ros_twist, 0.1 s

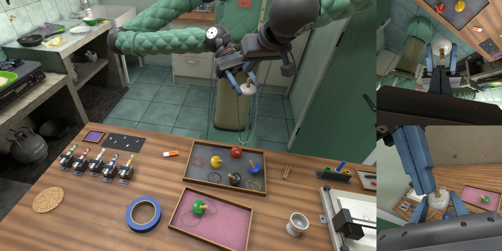R 815 -49 348, 76 51 -41, 51 -85 -13, 48. L 803 -56 410, -52 -23 -82, 35 -93 4, 1. Camera 1385 -134 692, -74 -12 -67, -16 99 -1

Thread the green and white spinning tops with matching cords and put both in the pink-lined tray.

right_twist: {linear: {x: 0.005, y: 0.006, z: 0.003}, angular: {x: 0.00, y: 0.00, z: 0.00}}
right_gripper: {position: 0.039}
left_twist: {linear: {x: 0.001, y: 0.004, z: -0.005}, angular: {x: 0.00, y: 0.00, z: 0.00}}
left_gripper: {position: 0.005}
